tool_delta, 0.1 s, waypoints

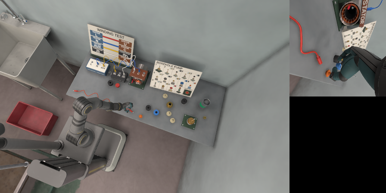R -94 1349 320, 50 77 -40, 63 0 78, 14, tips 14 21 91, 14 58 92, 5 36 62. Base. Camera 1416, 2 95 31, 100 -2 0

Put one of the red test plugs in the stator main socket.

R516498518500501501501t500500500i500501500m500500500 B500500500
